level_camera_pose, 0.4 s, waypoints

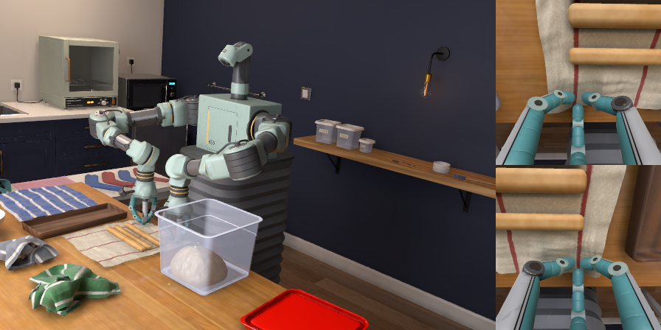R -311 667 1660, 0 100 0, -26 0 96, 9, tips 0 -15 144, 10 6 144, -10 6 144. L -176 666 1525, 0 100 0, -97 0 25, 13, tips 0 15 145, 12 -8 145, -11 -7 145. Base. Camera 1579, 2 25 97, 100 -9 0
R422667665500600500474500596009t500500500i500500500m500500500 L456666631500600500403500525013t500500500i500500500m500500500 B500500500

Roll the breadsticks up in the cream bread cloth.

R422667664500600500474500596007t500502501i497498500m503498500 L455667631500600500403500525000t500492497i490507495m509506495
